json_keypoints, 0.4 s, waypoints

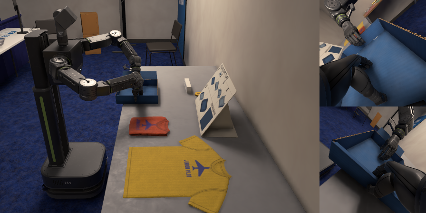R 506 -159 32, 0 0 -100, -1 100 0, 17, tips 14 31 102, 18 60 105, 3 60 105, -10 60 102, -23 57 92. L 494 53 13, 1 -2 -100, -18 98 -2, 81, tips 14 6 102, 18 -89 104, 3 -89 105, -10 -90 102, -23 -88 86. Base. Camera 629 -1746 808, 2 89 -46, 100 -2 1
{"right": {"points": [505.9, -158.1, 151.5, 505.9, -176.9, 31.6, 505.7, -140.2, 31.5], "thumb": [13.5, 31.0, 101.7], "index": [17.6, 60.0, 104.7], "middle": [3.3, 60.5, 104.6], "ring": [-10.2, 59.7, 102.2], "little": [-23.1, 57.5, 91.8]}, "left": {"points": [492.4, 56.0, 133.2, 484.7, 102.8, 12.0, 502.7, 3.8, 14.4], "thumb": [13.8, 6.0, 102.5], "index": [17.6, -89.1, 103.9], "middle": [3.3, -88.9, 105.1], "ring": [-10.5, -90.3, 102.2], "little": [-23.2, -87.5, 85.9]}, "base": [0.0, 0.0, 0.000]}

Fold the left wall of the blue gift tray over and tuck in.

{"right": {"points": [508.4, -156.3, 141.0, 507.9, -170.1, 21.2, 507.8, -146.0, 20.9], "thumb": [13.3, 31.2, 102.0], "index": [17.4, 54.6, 104.7], "middle": [3.3, 58.0, 104.4], "ring": [-10.3, 57.9, 102.1], "little": [-23.1, 57.2, 91.8]}, "left": {"points": [493.5, 56.4, 120.3, 485.0, 99.6, 0.3, 501.1, 13.4, 0.2], "thumb": [16.6, 7.3, 102.4], "index": [17.6, -89.1, 103.8], "middle": [2.5, -76.4, 107.5], "ring": [-10.4, -89.7, 102.1], "little": [-23.1, -87.7, 85.9]}, "base": [-0.6, 0.0, 0.000]}
